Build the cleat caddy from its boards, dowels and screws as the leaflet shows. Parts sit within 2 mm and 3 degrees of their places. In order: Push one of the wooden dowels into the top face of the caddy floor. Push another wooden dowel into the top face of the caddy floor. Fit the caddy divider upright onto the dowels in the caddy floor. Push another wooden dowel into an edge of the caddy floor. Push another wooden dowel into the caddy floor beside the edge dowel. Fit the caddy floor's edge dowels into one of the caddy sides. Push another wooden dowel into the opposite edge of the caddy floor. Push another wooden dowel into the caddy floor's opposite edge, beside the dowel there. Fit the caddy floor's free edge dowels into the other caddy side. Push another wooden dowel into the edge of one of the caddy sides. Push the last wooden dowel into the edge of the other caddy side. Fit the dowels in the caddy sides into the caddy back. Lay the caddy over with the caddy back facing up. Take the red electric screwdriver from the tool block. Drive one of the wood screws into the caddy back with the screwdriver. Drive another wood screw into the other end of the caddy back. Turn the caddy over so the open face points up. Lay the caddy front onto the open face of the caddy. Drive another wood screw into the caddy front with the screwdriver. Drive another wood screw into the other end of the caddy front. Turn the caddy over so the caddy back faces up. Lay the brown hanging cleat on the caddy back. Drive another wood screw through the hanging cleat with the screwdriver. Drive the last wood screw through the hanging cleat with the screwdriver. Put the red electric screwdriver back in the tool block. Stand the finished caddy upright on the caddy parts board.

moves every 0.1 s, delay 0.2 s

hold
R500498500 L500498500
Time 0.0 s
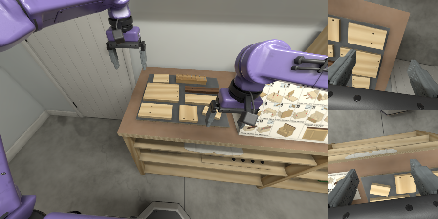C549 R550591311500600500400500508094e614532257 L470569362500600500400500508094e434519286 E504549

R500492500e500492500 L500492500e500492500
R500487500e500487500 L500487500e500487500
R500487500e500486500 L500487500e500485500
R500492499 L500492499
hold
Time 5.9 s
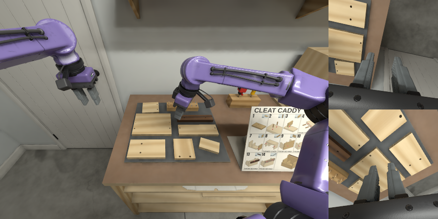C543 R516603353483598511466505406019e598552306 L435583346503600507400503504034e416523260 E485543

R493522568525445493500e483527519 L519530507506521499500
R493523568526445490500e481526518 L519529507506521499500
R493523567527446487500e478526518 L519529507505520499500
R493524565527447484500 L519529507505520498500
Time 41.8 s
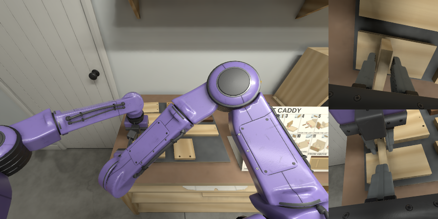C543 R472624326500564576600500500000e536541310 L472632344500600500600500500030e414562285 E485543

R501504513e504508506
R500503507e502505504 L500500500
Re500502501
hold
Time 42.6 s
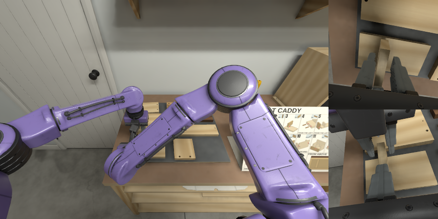C543 R472626332500564576600500500000e538544312 L472629345500600500600500499030e415561285 E485543

hold
hold
R500502500 L500502500
R500506500 L500507500
R500510499 L500511500
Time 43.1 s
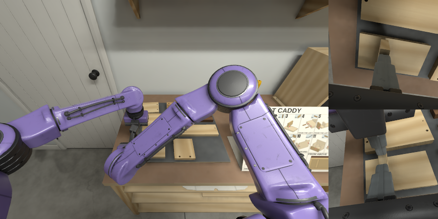C543 R472626332500564576600500500000e538544312 L472629345500600500600500499000e415561285 E485543

R500512499 L500513500
R500515500 L500516500
R500516501e495510503 L500518500
R501518502e496511504 L500519500
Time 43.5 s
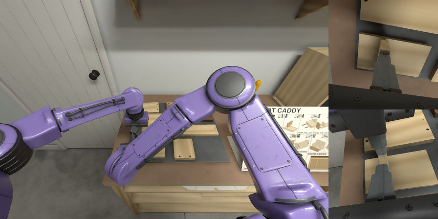C543 R471628333500564577600500500000e536545312 L472631346500600501600500499000e415562286 E485543

R501519502e496512504 L500521500
R501520502 L500522500
R501520503 L500522500
R502520503 L500522500
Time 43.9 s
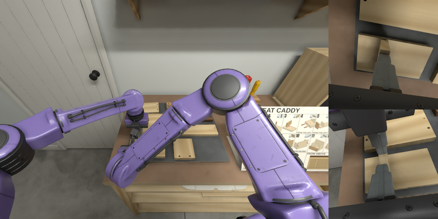C543 R471630333499562578600501500000e535547314 L472633347500600501600500499000e415564287 E485543

hold
hold
hold
hold
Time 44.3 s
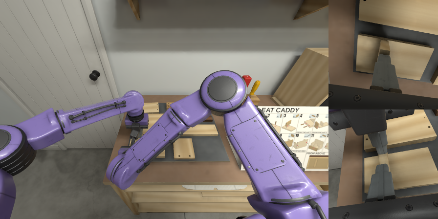C543 R471631333499561579600501500000e534547314 L471634347500600501600500499000e415564288 E485543

R502503505 L498507504
R502491505e511494500 L497496506
R501488506e511493500 L497493507
Re508495500
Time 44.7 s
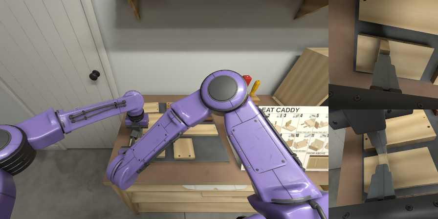C543 R472630333500563578600500500000e535546313 L472633346500600500600500499000e415563287 E485543

hold
R500496497
hold
hold
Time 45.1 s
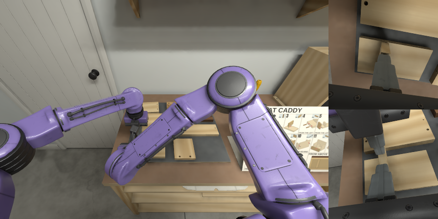C543 R472627333500564577600500500000e538544312 L471631347500600500600500499000e416562286 E485543

hold
hold
R500501500 L500501500
hold
